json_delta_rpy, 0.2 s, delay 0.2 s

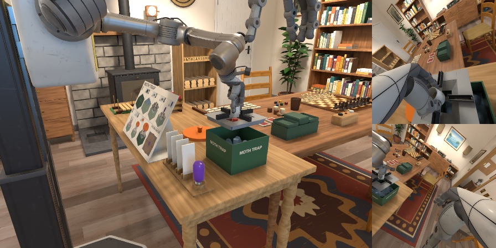R 405 -499 488, 0 0 -100, 100 0 0, 104, tips 9 -10 133, 25 112 135, 7 113 135, -11 113 131. L 627 -111 216, 1 0 -100, -84 -55 -1, 26, tips 15 -29 134, 26 -70 135, 7 -73 135, -11 -46 60. Base. Camera 53 -857 487, 40 85 -34, 90 -43 -2

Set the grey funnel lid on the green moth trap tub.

{"right": {"position": {"x": 0.0, "y": 0.4, "z": 0.1}}, "left": {"position": {"x": -5.8, "y": -12.7, "z": -8.6}, "rotation": {"roll": 0.7, "pitch": 0.2, "yaw": 0.0}, "grip": 0.11}}
